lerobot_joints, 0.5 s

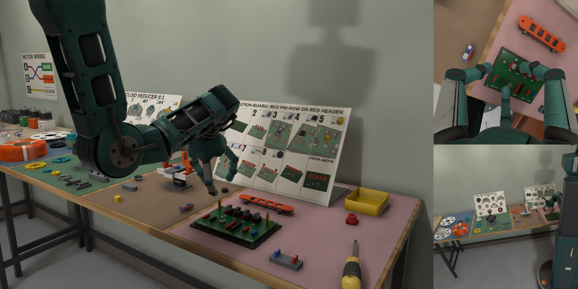R joints -7 3 105 44 -93 85, 446 130 104, 31 11 -94, 23 -97 -4, 56, tips 0 -36 153, 32 18 152, -31 18 152. Torso joints 780. Base. Camera -70 -545 414, 59 77 -24, 79 -61 -2
{"j1.pos": -6.6, "j2.pos": 2.9, "j3.pos": 104.8, "j4.pos": 44.1, "j5.pos": -92.8, "j6.pos": 84.8, "grip.pos": 38, "thumb_x.pos": 0.0, "thumb_y.pos": -36.1, "thumb_z.pos": 152.7, "index_x.pos": 31.5, "index_y.pos": 18.2, "index_z.pos": 152.1, "middle_x.pos": -30.9, "middle_y.pos": 17.8, "middle_z.pos": 152.4, "t1.pos": 780.1, "forward.pos": 0.0, "left.pos": 0.0, "turn_left.pos": 0.0}

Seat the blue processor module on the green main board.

{"j1.pos": -20.2, "j2.pos": -2.0, "j3.pos": 100.6, "j4.pos": 44.6, "j5.pos": -75.8, "j6.pos": 90.4, "grip.pos": 38, "thumb_x.pos": 0.0, "thumb_y.pos": -36.3, "thumb_z.pos": 152.7, "index_x.pos": 31.8, "index_y.pos": 18.3, "index_z.pos": 152.0, "middle_x.pos": -31.4, "middle_y.pos": 17.7, "middle_z.pos": 152.3, "t1.pos": 780.2, "forward.pos": 0.0, "left.pos": 0.0, "turn_left.pos": 0.0}
